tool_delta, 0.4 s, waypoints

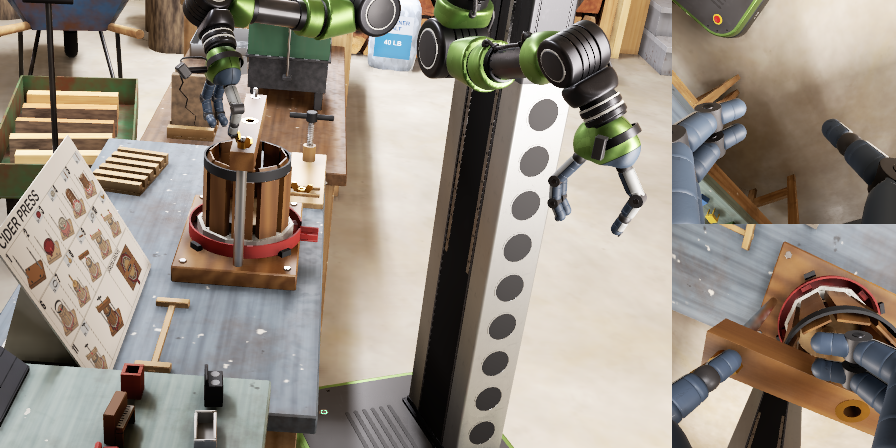R -156 615 1593, 6 99 -12, -46 13 88, 53, tips 0 -42 134, 12 28 131, -12 28 131. L 412 546 1185, 0 100 0, 84 0 -54, 63, tips 0 41 145, 12 -39 146, -12 -39 146. Base. Camera 905, 4 44 90, 100 -8 0

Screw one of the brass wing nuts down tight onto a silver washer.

R492503497501499497476t500517495i500490500m500490500 L502501500500500500501t500500500i500500500m500500500 B500500500
